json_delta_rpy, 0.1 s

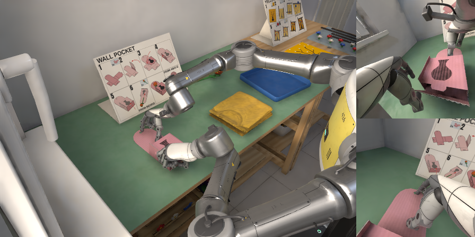R 766 -45 18, 15 31 -94, 88 -47 -1, 49, tips 11 6 134, 16 96 135, 6 47 81, -11 43 71. L 613 108 51, 23 -11 -97, -95 -24 -20, 27, tips 15 -21 122, 17 -80 123, 6 -47 80, -11 -43 72. Base. Camera 380 790 858, 23 -74 -64, -95 -31 2

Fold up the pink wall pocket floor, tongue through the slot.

{"right": {"grip": 0.45}, "left": {"position": {"x": 4.1, "y": -2.7, "z": 1.0}, "thumb": {"thumb_x": 0.2, "thumb_y": 0.4, "thumb_z": 1.0}}}
